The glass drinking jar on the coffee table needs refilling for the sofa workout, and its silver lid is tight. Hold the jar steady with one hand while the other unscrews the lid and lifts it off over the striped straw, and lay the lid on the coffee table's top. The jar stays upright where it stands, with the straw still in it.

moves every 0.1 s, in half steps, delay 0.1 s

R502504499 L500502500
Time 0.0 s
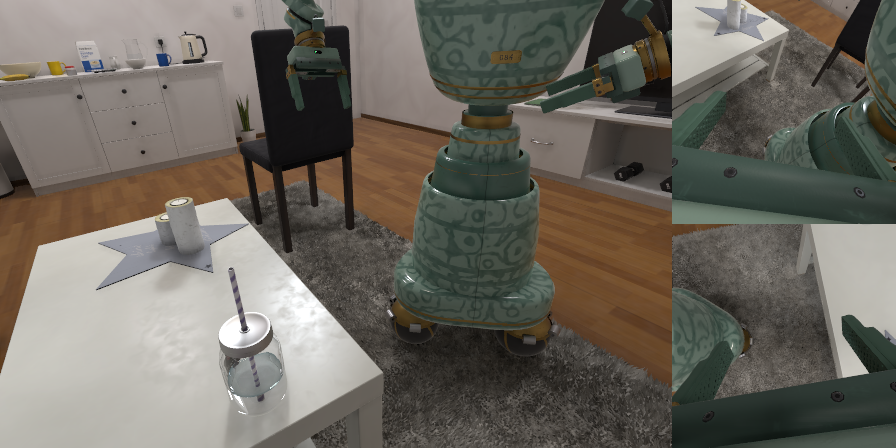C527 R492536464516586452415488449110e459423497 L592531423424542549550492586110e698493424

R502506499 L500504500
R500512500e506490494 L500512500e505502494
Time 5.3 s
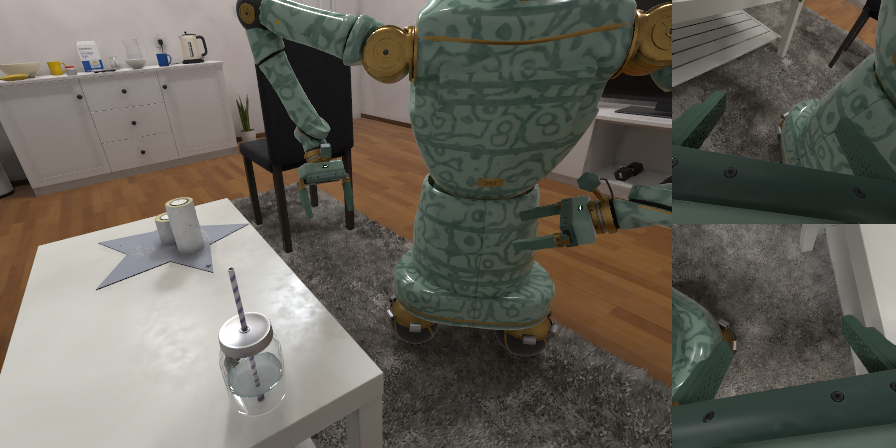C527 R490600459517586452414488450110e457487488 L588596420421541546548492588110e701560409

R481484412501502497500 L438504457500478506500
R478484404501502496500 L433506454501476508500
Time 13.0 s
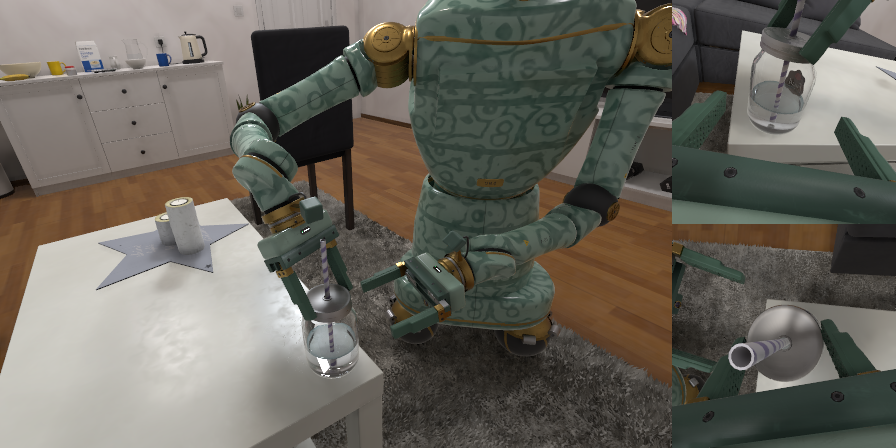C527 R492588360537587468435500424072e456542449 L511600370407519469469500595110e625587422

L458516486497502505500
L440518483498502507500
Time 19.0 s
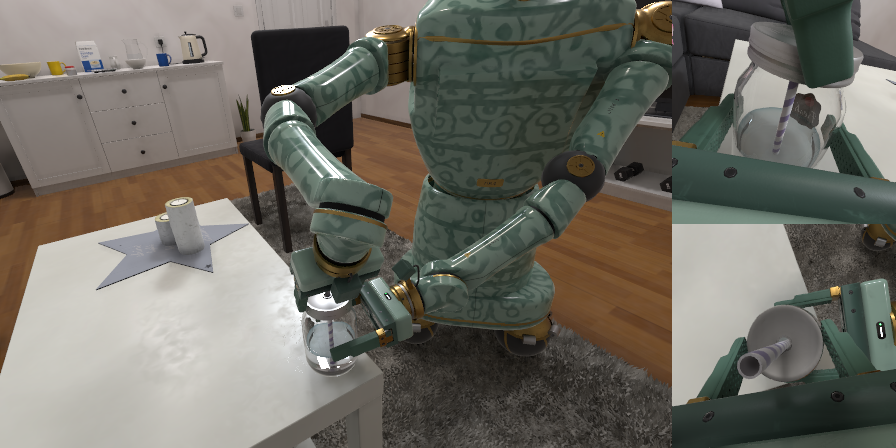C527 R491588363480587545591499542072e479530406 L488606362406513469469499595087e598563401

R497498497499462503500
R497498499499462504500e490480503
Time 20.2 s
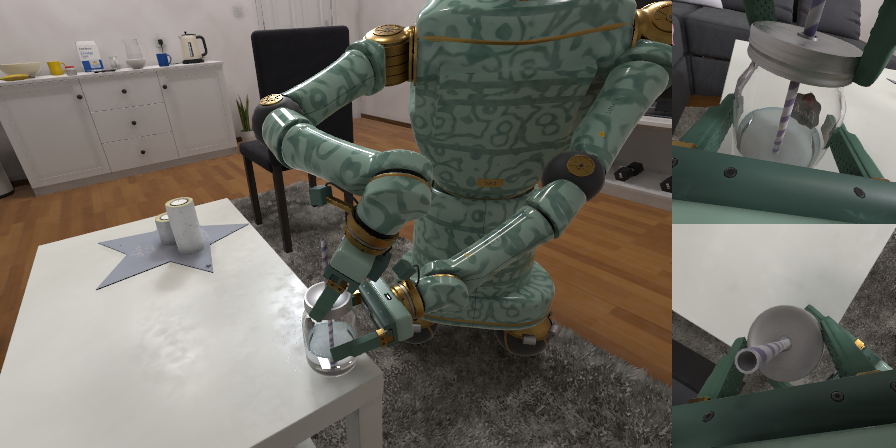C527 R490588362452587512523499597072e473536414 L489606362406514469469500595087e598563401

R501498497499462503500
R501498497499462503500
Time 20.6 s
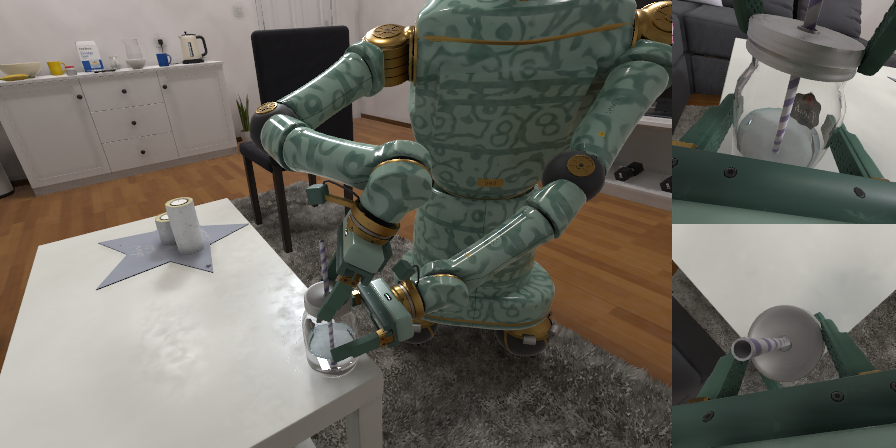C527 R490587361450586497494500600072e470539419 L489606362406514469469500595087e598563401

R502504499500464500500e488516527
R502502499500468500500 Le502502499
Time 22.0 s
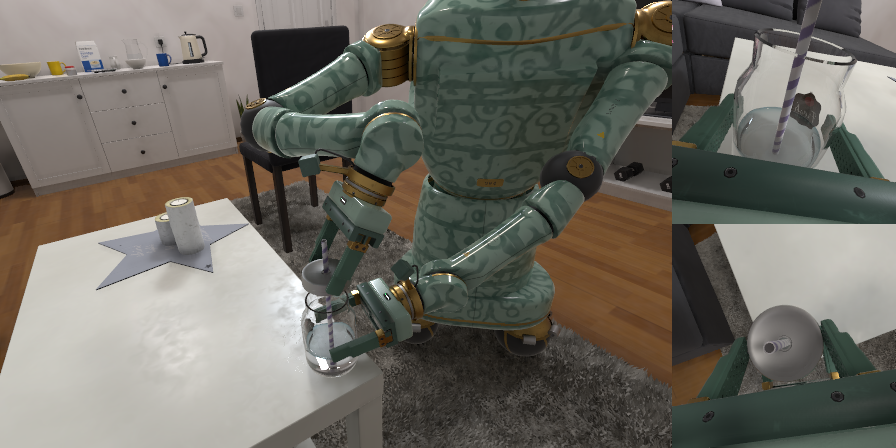C527 R490573361453586483466500594072e465533422 L488606362406514469469500595087e598563401

R500432500e491420486
R492434502e492422494
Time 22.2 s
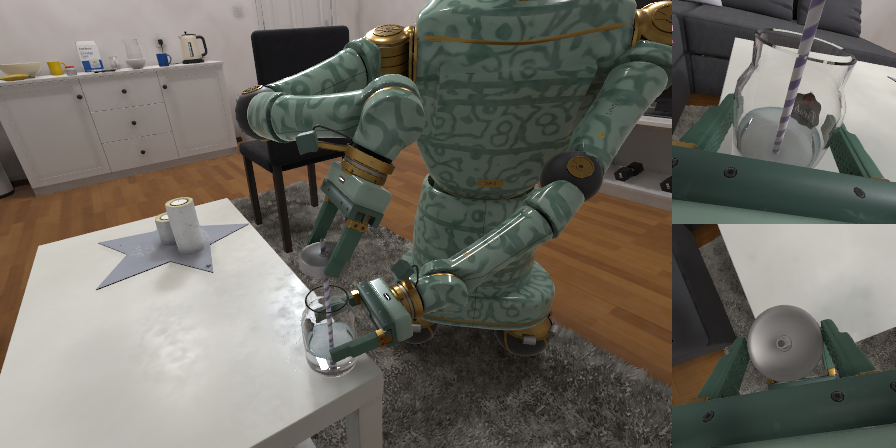C527 R490567361453586483466500594072e465529421 L488606362406515469469500595087e598563401

R465446509500494500500e476444524
R436462516500484500500e463478556
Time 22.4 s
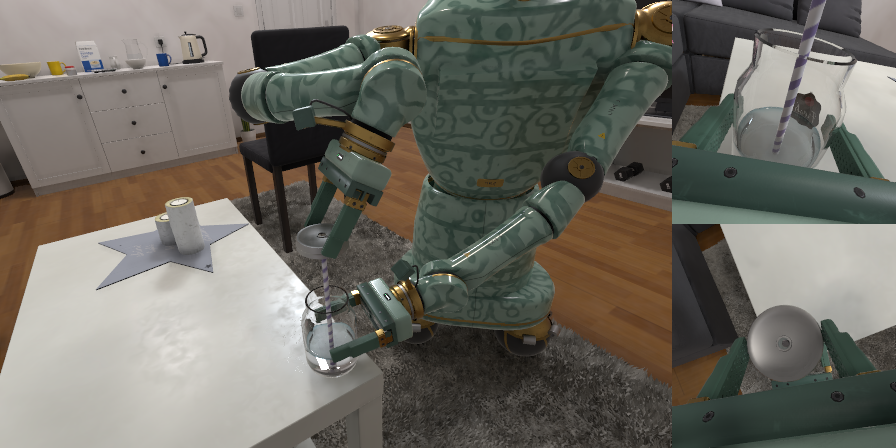C527 R490559361453586483466500594072e464522420 L488606362406514469469500595087e598563401

R418490520500474500500e458514580
R410516522500468500500e461530594
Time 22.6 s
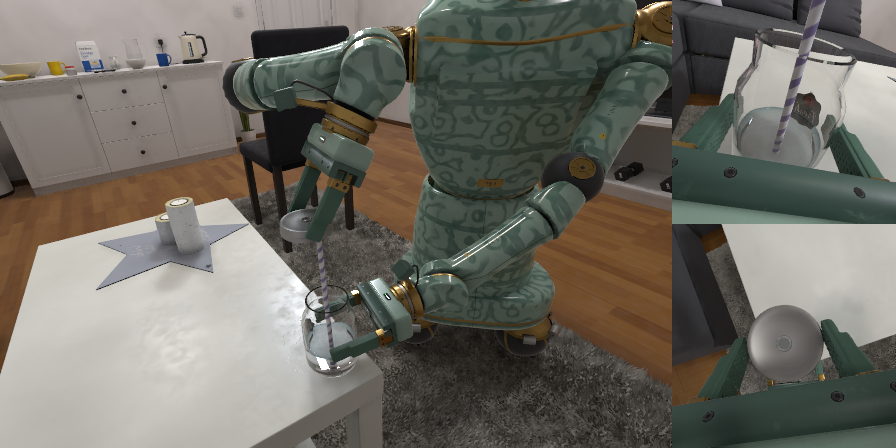C527 R483555363454587480461500592072e460520427 L488606362406515469469500595087e598563401

R411538524500466500500e466532599
R417552522500464500500
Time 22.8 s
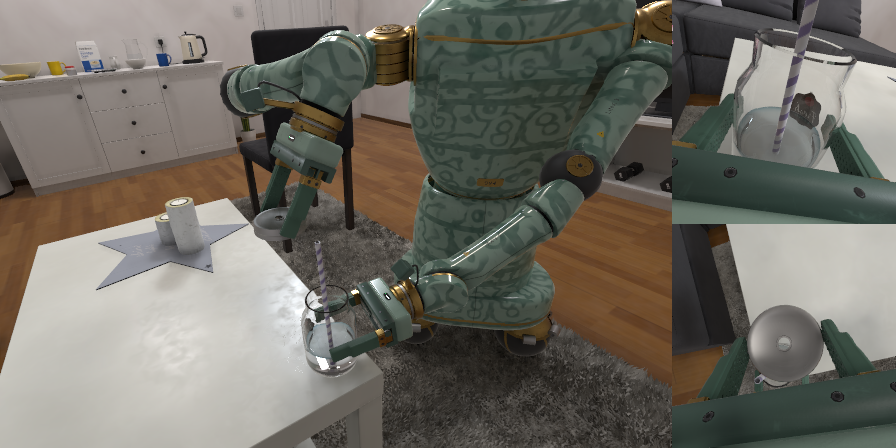C527 R470557366458587474447500585072e454526442 L488606362406515469469500595087e598563401

R426562519498464501500
R435572519498464501500
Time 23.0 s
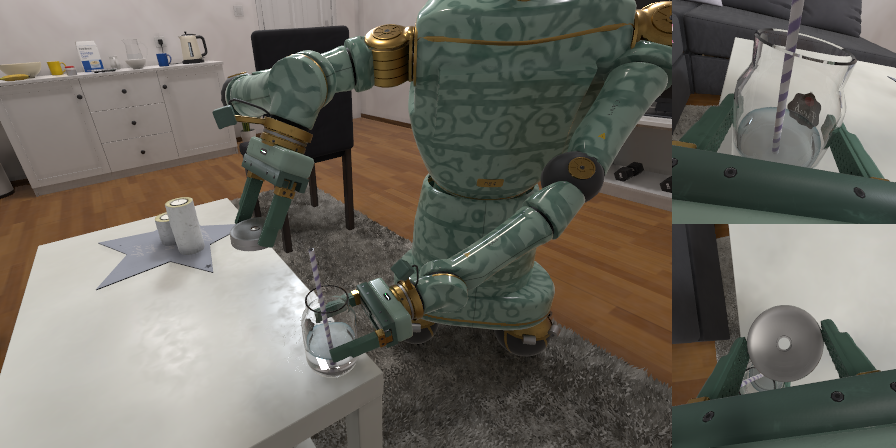C527 R464562368461587470439500579072e452527448 L488606362406514469469500595087e598563401

R444582516498464501500
R456590514498464501500
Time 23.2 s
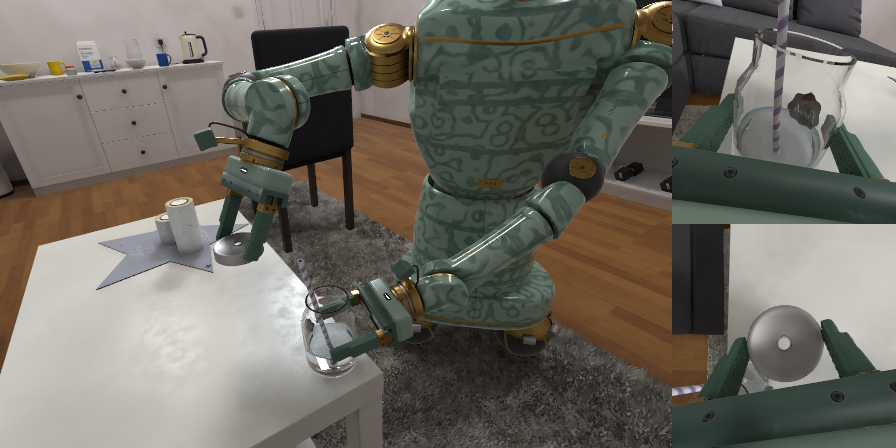C527 R456570369465587465429500570072e451527457 L488606362406515469469500595087e598563401

R466596513500464500500
R474598510500466500500
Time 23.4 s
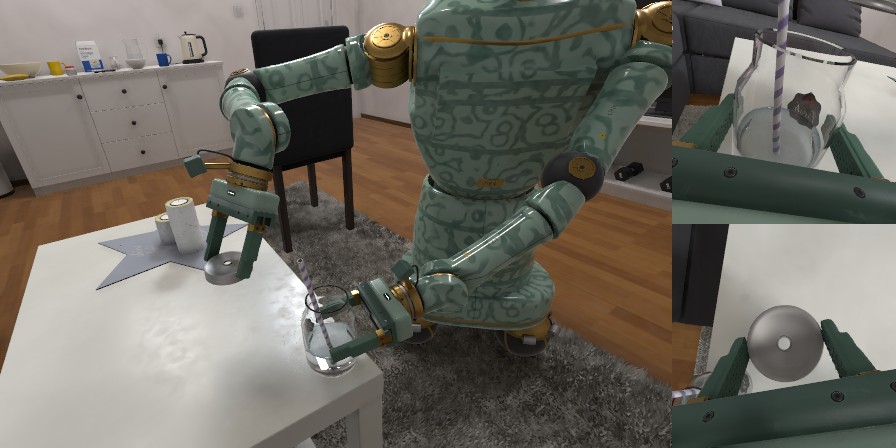C527 R450582371471587459418499557072e450527464 L488606362406515469469500595087e598563401

R483596507497468499500
R491592505497470499500
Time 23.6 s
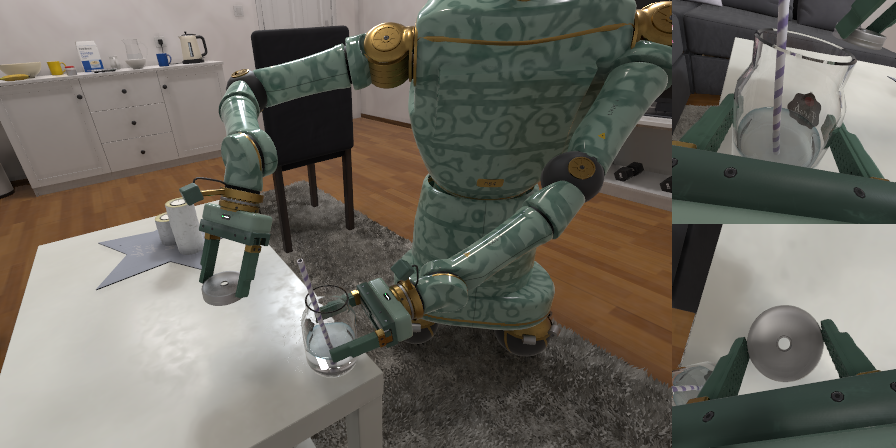C527 R447592371477587456411499546072e451529465 L488606362406515469469500595087e598563401

R495580506500480500500
R499566504500492500500
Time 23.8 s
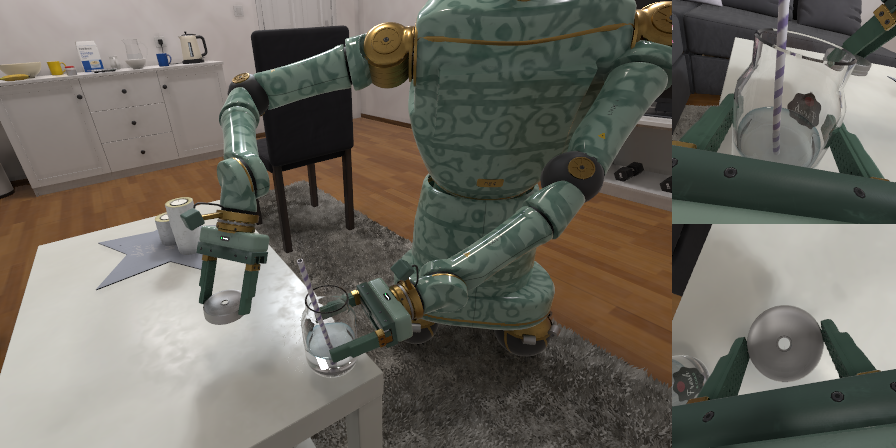C527 R446602372481587453407500537072e451531465 L488606362406515469469500595087e598563401

R503552501
R503540501
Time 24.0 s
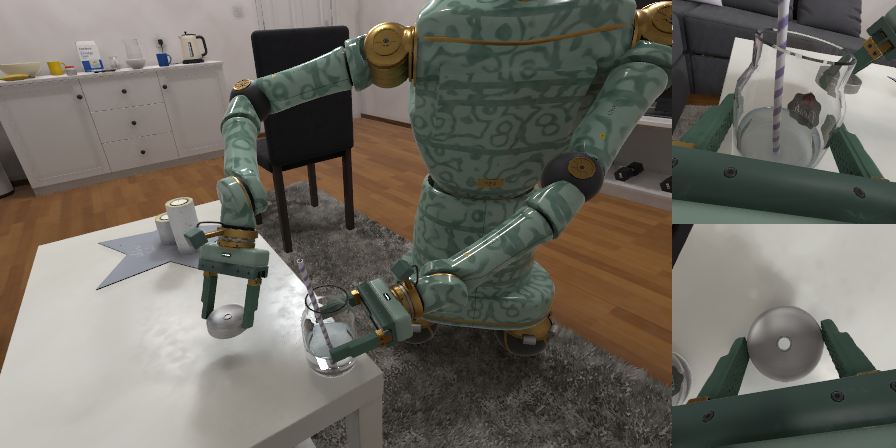C527 R446607372482587453406500535072e452533464 L488606362406515469469500595087e598563401

R501532502
R501528502
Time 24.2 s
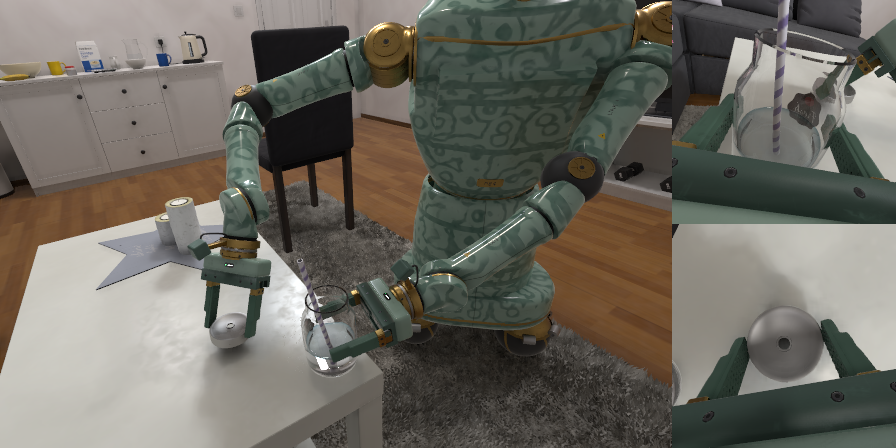C527 R446611372482587453406500535072e452535463 L488606362406515469469500595087e598563401

R503524501
R501518502
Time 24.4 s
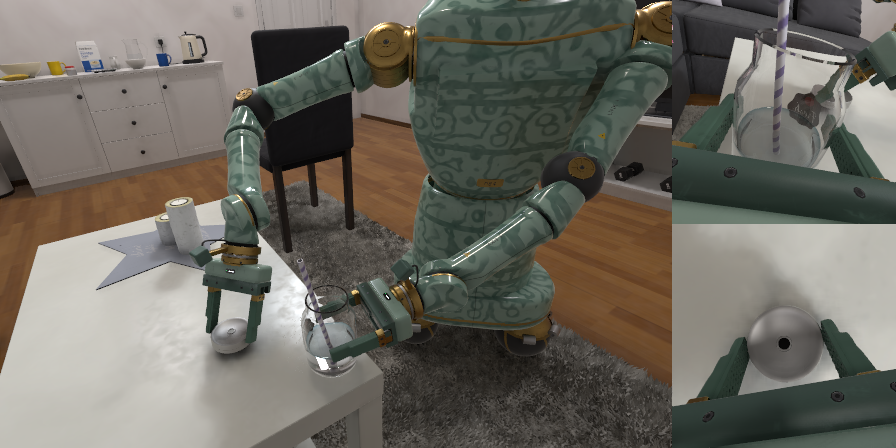C527 R446614372482587453406500535072e453537462 L488606362406515469469500595087e598563401

hold
hold
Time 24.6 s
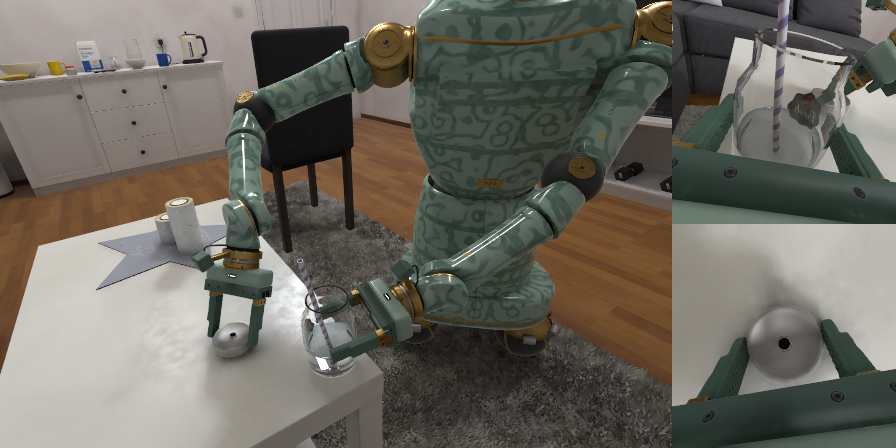C527 R446616372482587453406500535072e453538462 L488606362406515469469500595087e598563401

hold
R500502500500500500538 L495504497498500501523
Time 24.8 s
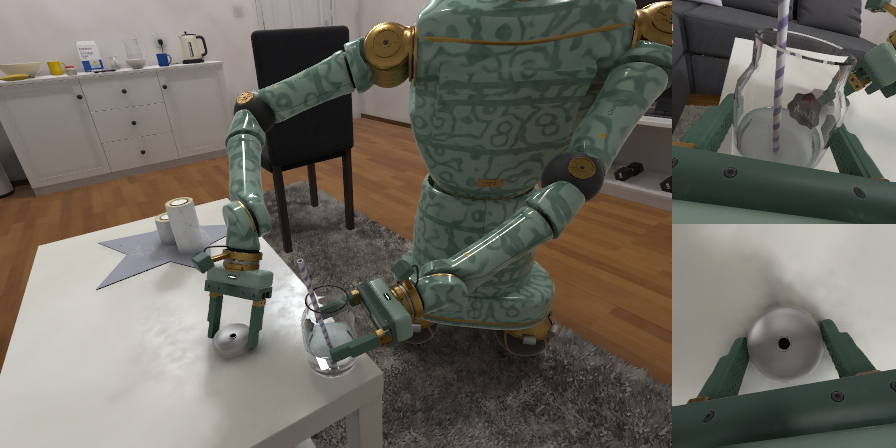C527 R446617372482587453406500535072e453538462 L488606362406515469469500595087e598563401

hold
hold
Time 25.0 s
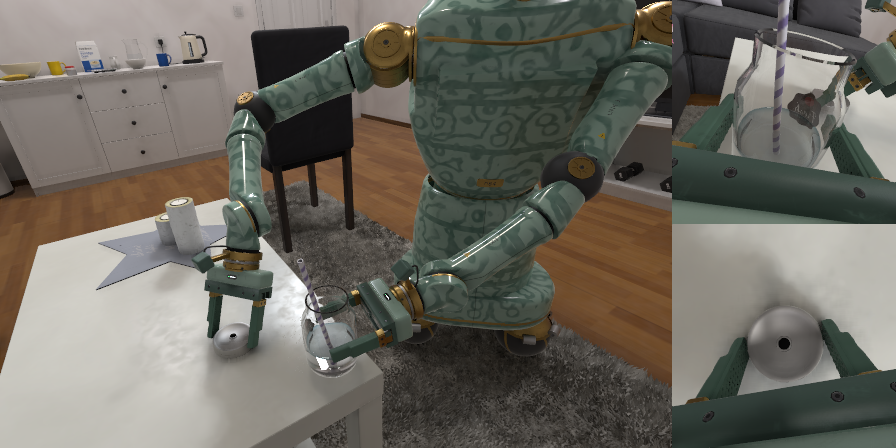C527 R446617372482587453406500535087e453538462 L488606362406514469469500595087e598563401

hold
hold
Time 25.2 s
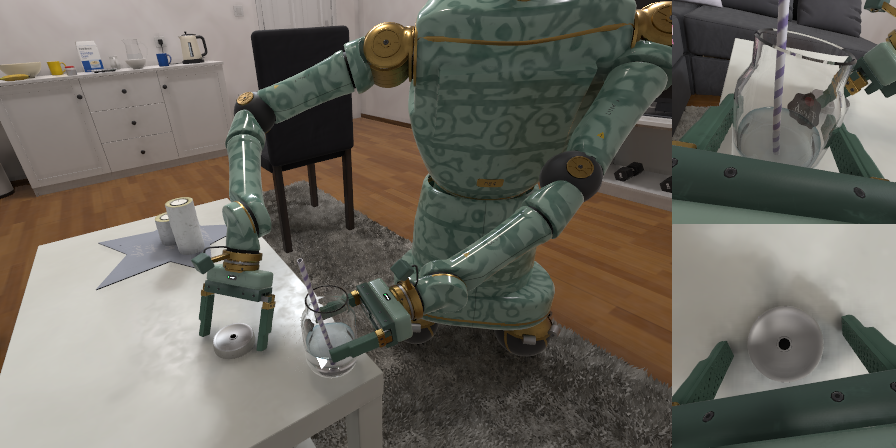C527 R446617372482587453406500535110e453538462 L488606362406514469469501595087e598563401

hold
hold
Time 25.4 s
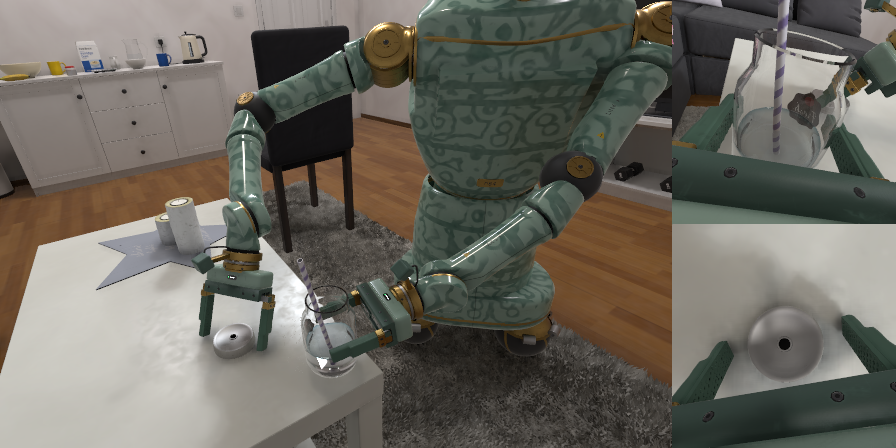C527 R446617372482587453406500535110e453538462 L488606362406514469469501595096e598563401

hold
R502494499 L504508501
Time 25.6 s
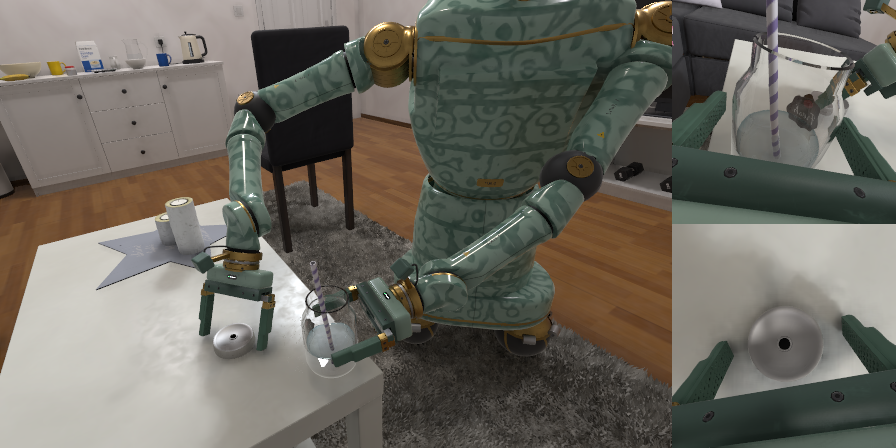C527 R446617372482587453406500535110e453538462 L488606362406514469469501595110e598563401

R503476501 L516506505
R507460502494496502500 L535500512503500501500
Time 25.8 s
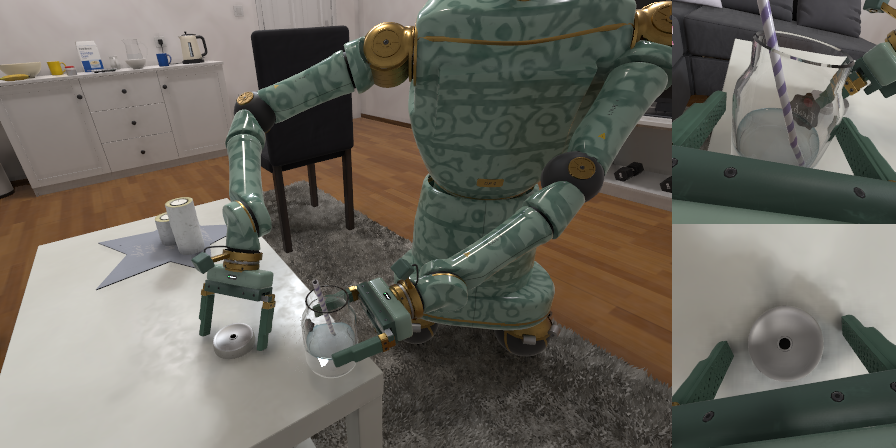C527 R446615372482587453406500535110e453537462 L489606363406514469469501595110e602566400

R514450504487486504500 L554494519
R521450506481480506500 L567486519
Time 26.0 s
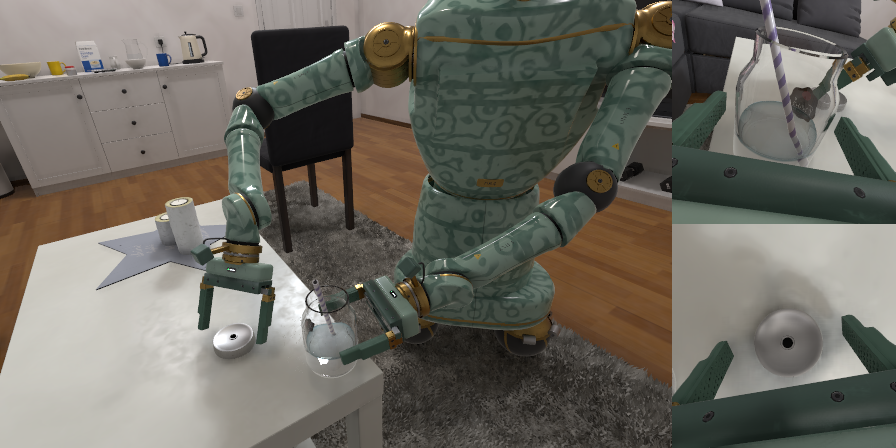C527 R447610372483585450405500533110e452533466 L494605365406515469469499595110e612575402

R527454506475478506500 L571480518
R537460509472476505500 L564478516498500501500
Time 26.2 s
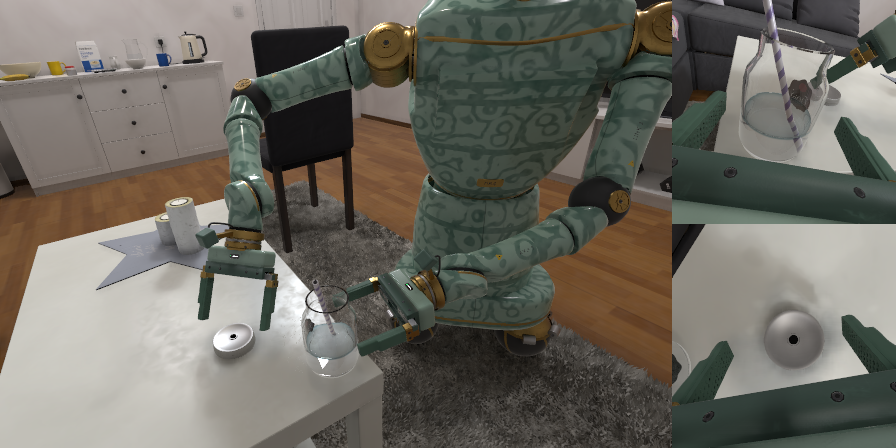C527 R448606373484582444404499527110e451531468 L500604367406515469469499595110e617579406

R544466513472476505500 L550480513
R547476515473476502500 L532488509
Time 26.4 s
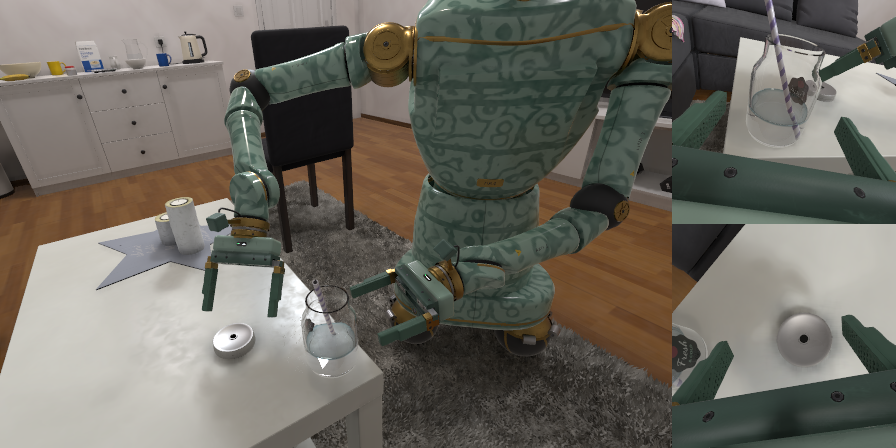C527 R452601373487575435402499518110e450526472 L507601368406515469469500595110e624585415

R546486513477478499500 L512496505
R543490511479480498500
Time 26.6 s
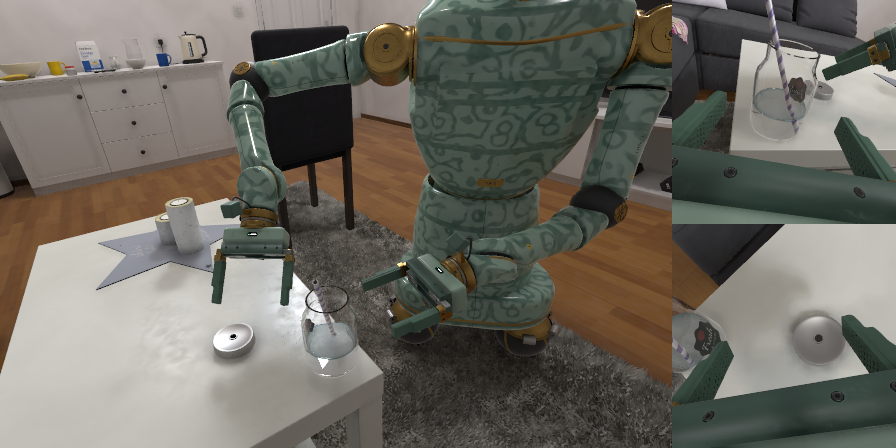C527 R458597375494566425400499507110e450522475 L512599369406515469469500595110e627587420

R542492512479480500500
R540496513479482500500
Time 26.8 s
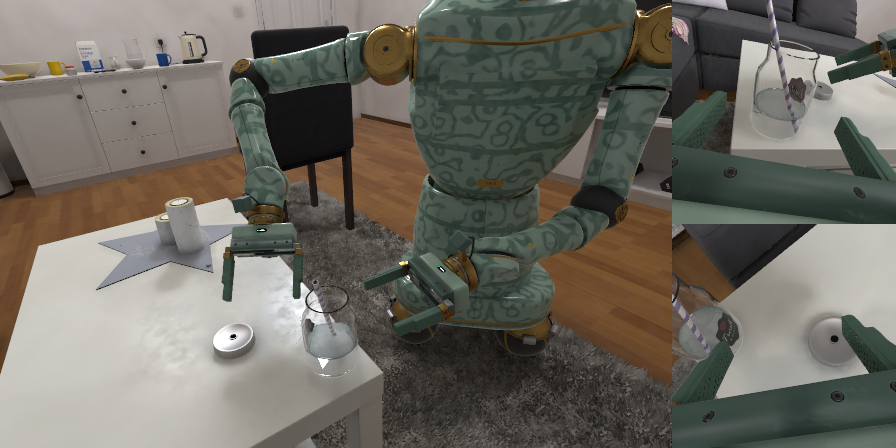C527 R462596376498561421400500502110e450522476 L512599369406514469469500595110e627587420

R542498512479482498500
R549498510474478498500
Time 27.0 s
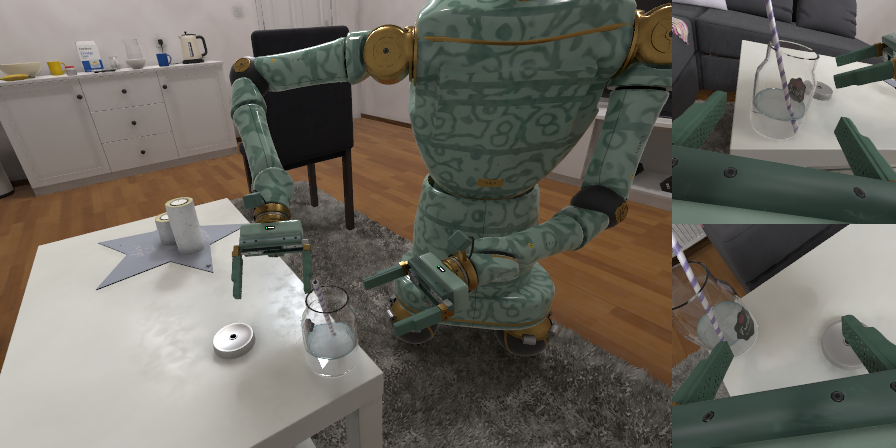C527 R468596377505553415400499493110e450521477 L511599369406514469469500595110e627587419

R557498507471476494500
R559502502472474492500
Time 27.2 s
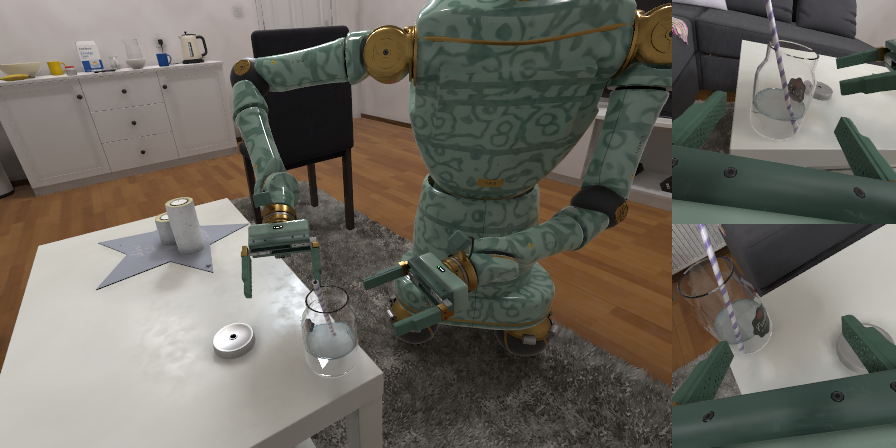C527 R472595378511547412401499487110e451522477 L511599369406514469469500595110e627587419

R557504495475476493500
R553506475477480493500
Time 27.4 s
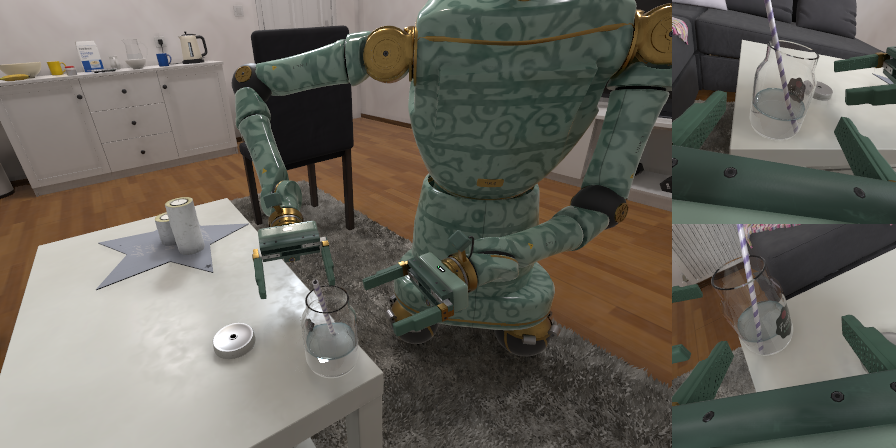C527 R480595378523535409403500475110e451528476 L511599369406514469469500595110e627587419

R546510454484484495500e509548474
R536514440491492499500e508542466
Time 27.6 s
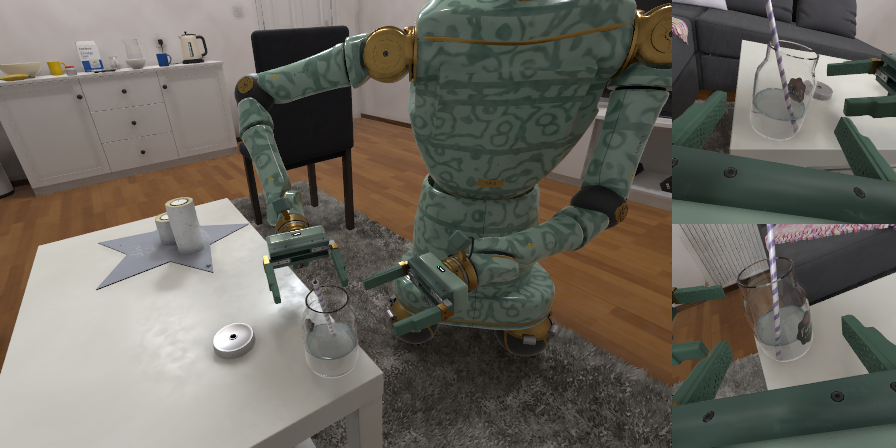C527 R484596376529528408405500470110e452532475 L511599369406514469469500595110e627587419

R525514440e511540467
R517512448500500500500
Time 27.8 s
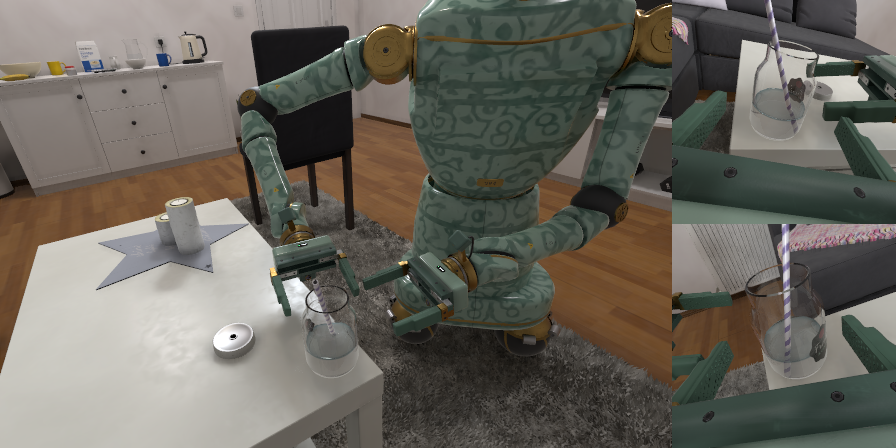C527 R489597368532524409406500466110e454541469 L511599369406514469469500595110e627587419

R512506458
R507502470
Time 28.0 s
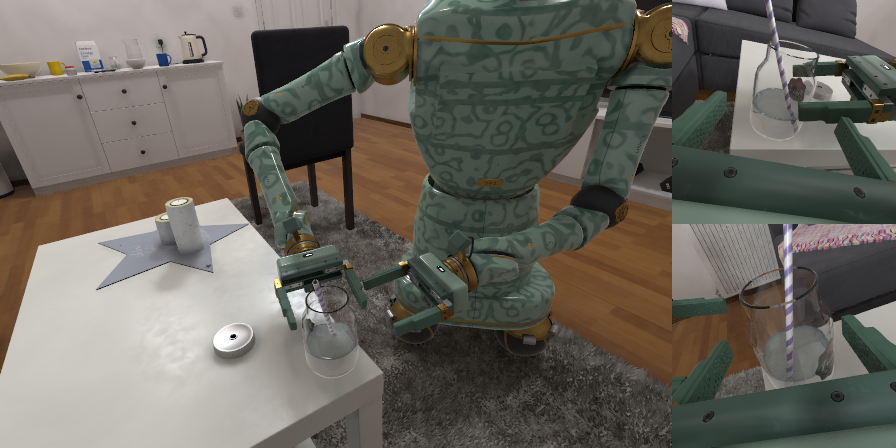C527 R491598362532524409406500466110e455544467 L511599369406514469469500595110e627587419

R505502482
R501502491
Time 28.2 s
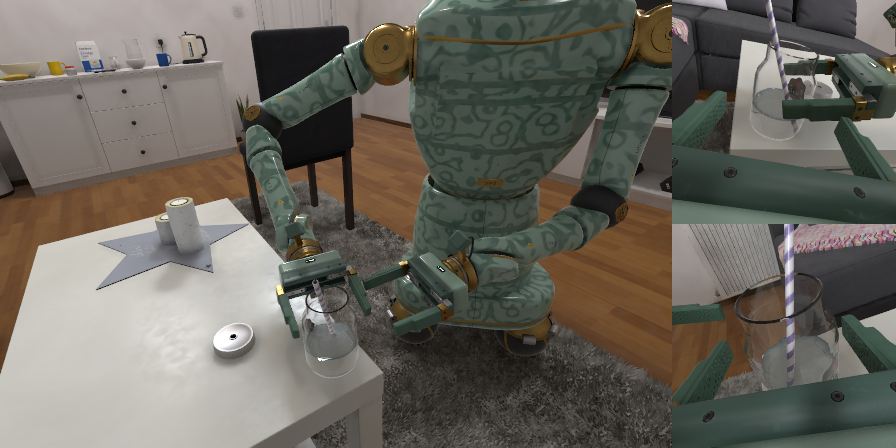C527 R492598360533524409406500466110e456545466 L511599369406514469469500595110e627587419

hold
hold
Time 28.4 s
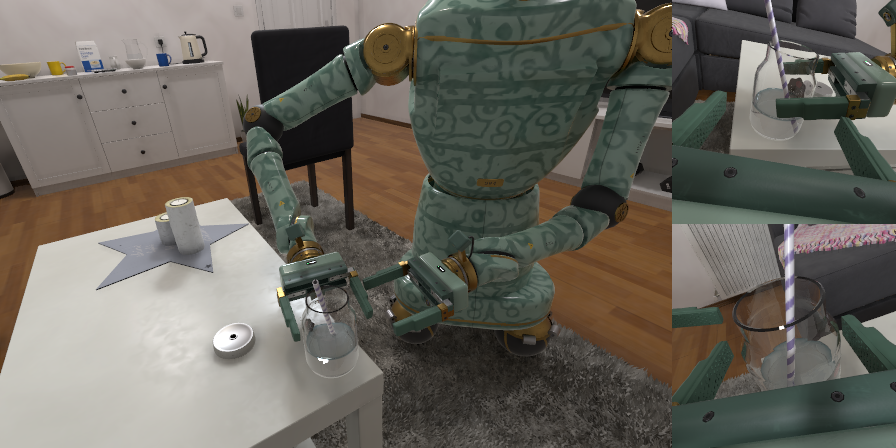C527 R492598359532524409406500467110e456546465 L511599369406514469469500595110e627587419

hold
hold
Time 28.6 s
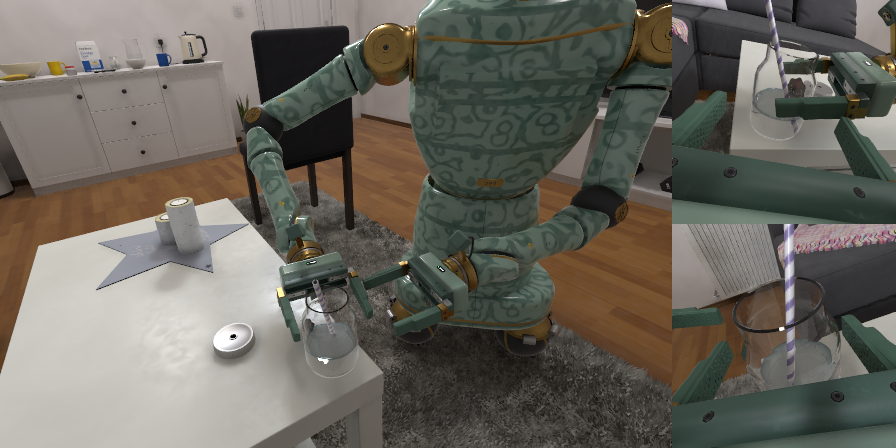C527 R492598359532524409406500467110e456546465 L511599369406514469469500595110e627587419

hold
R496504501
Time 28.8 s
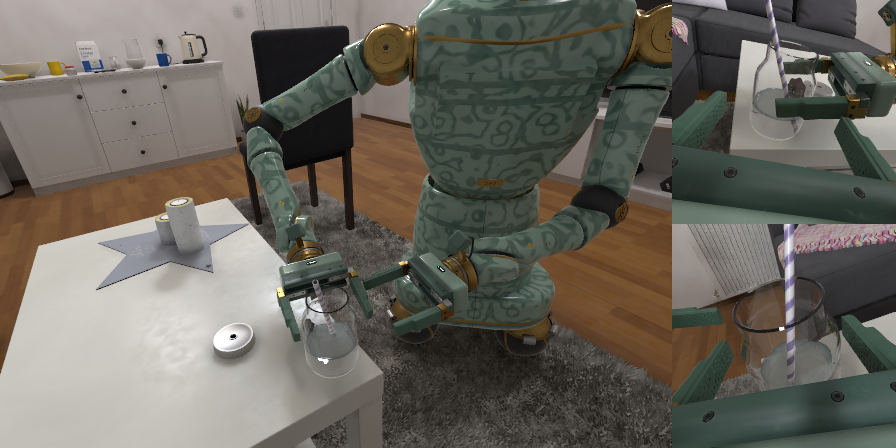C527 R492598359532524409406500467110e456546465 L511599369406514469469500595110e627587419

hold
hold
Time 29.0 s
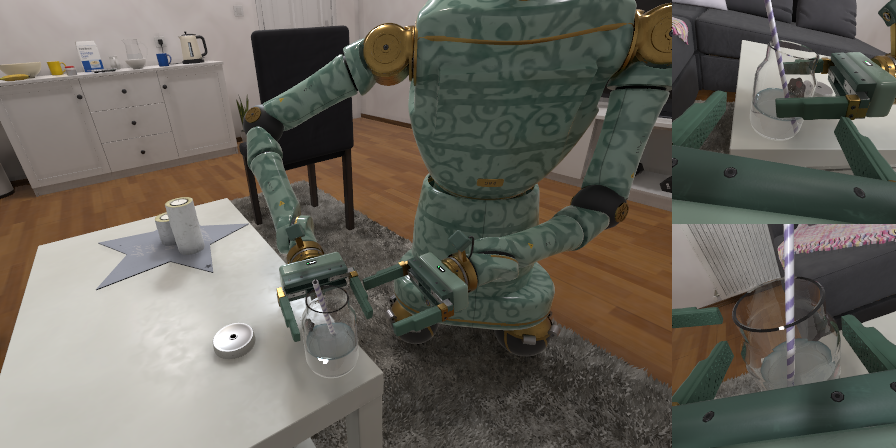C527 R492598359532525409406500467110e456546465 L511599369406514469469500595110e627587419

R499502498500500500460
R499502498500500500460
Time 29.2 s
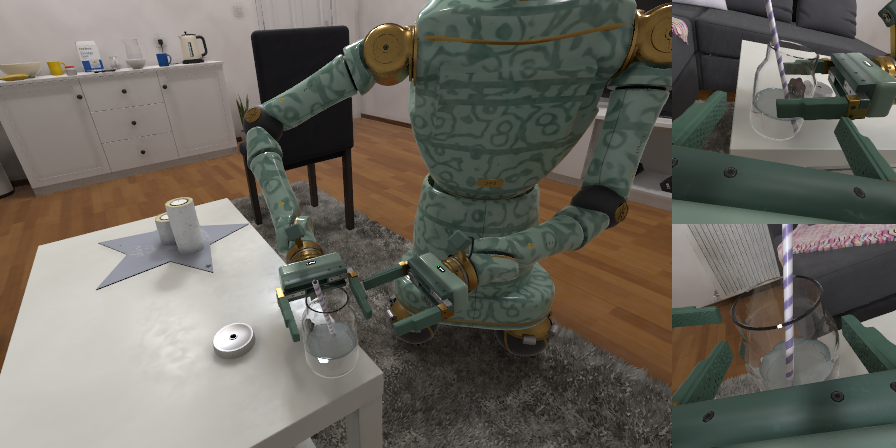C527 R492599359532525409406500467110e456546465 L511599369406514469469500595110e627587419

R498502501500500500460
R499504503500500500490
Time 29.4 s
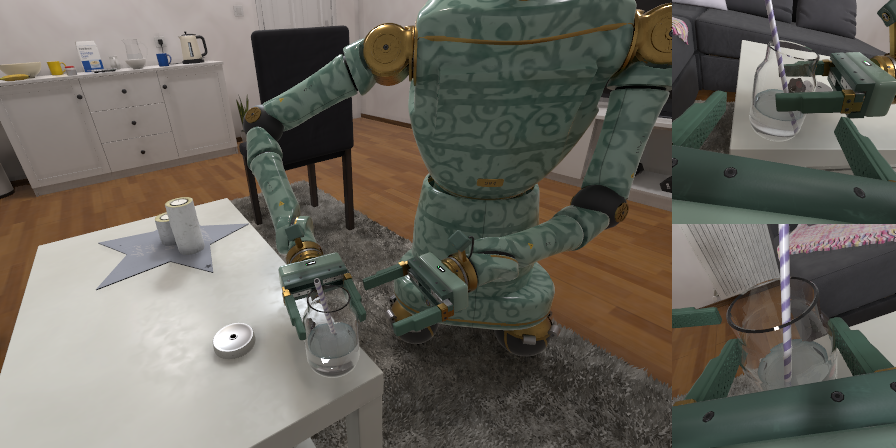C527 R492598359532524409406500467085e456546465 L511599369406514469469500595110e627587419

R499502503500500500490
R496500499500500500490
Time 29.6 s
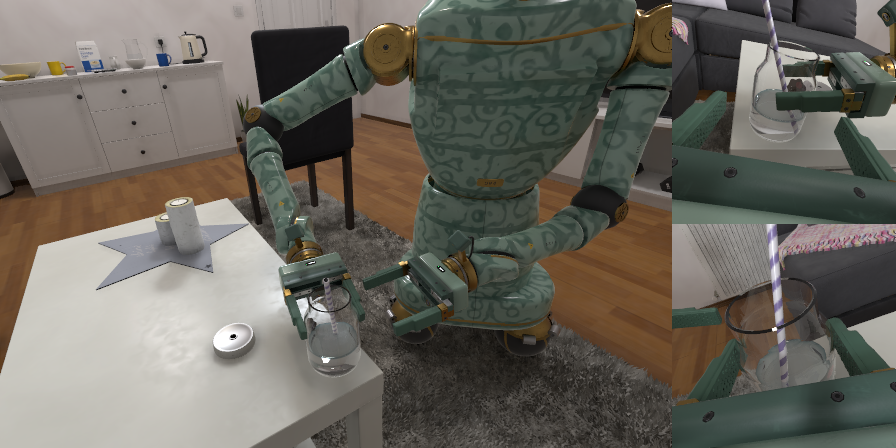C527 R492598359532524408406500467086e456546465 L511599369406514469469500595110e627587419

R491494497
R478492490
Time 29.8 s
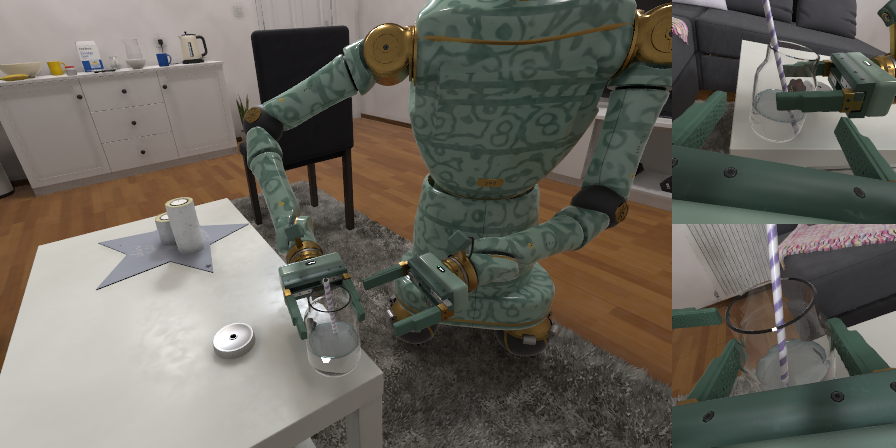C527 R492598359532525409406500467086e456545465 L511599369406514469469500595110e627587419

R467490481
R458492480
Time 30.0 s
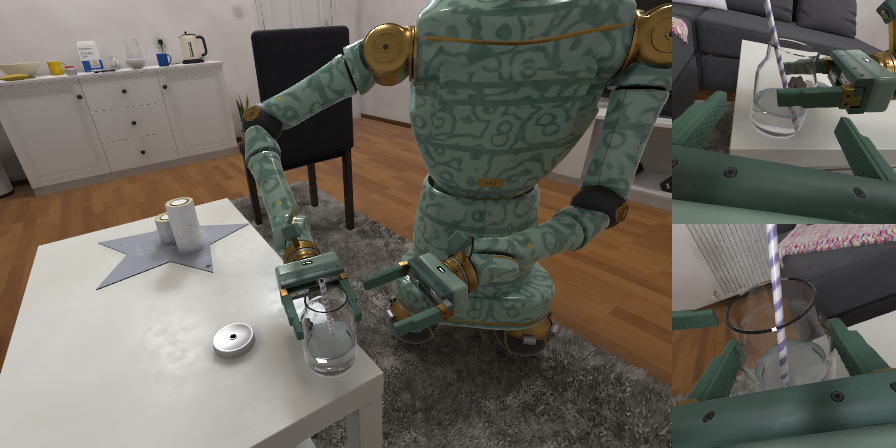C527 R490598358532525409406500467086e456545465 L511599369406514469469500595110e627587419

R453494477
R453498477
